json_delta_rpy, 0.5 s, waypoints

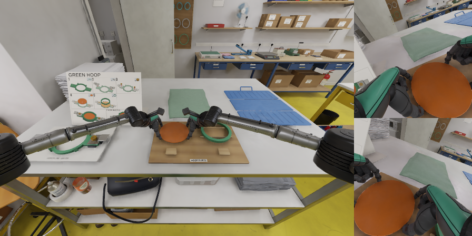R 575 -59 24, 0 34 -94, 100 0 0, 51, tips 13 2 124, 14 92 125, 6 43 75, -10 40 66, -21 39 60. L 575 86 24, 0 -34 -94, -100 -1 0, 52, tips 13 -1 124, 14 -92 125, 7 -43 75, -10 -40 66, -21 -39 60. Base. Head 0 38. Camera 88 0 496, 78 0 -62, 0 -100 0

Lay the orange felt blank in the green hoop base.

{"right": {"position": {"x": -0.2, "y": 3.1, "z": 22.0}, "rotation": {"roll": 0.2, "pitch": -0.1, "yaw": 0.2}, "grip": 0.51, "thumb": {"thumb_x": 4.3, "thumb_y": 1.1, "thumb_z": 0.8}, "index": {"index_x": 3.2, "index_y": -1.5, "index_z": 0.8}, "middle": {"middle_x": 0.0, "middle_y": 0.0, "middle_z": -0.6}, "ring": {"ring_x": -0.1, "ring_y": 0.2, "ring_z": 0.0}, "little": {"little_x": -0.2, "little_y": 0.0, "little_z": -0.6}}, "left": {"position": {"x": -0.9, "y": -3.1, "z": 22.0}, "rotation": {"roll": -0.2, "pitch": 0.0, "yaw": -0.2}, "grip": 0.50, "thumb": {"thumb_x": 4.0, "thumb_y": -2.5, "thumb_z": -0.3}, "index": {"index_x": 3.2, "index_y": 2.6, "index_z": 0.5}, "middle": {"middle_x": -0.4, "middle_y": -0.5, "middle_z": 0.3}, "ring": {"ring_x": 0.0, "ring_y": -0.1, "ring_z": -0.1}, "little": {"little_x": 0.2, "little_y": 0.1, "little_z": 0.1}}}
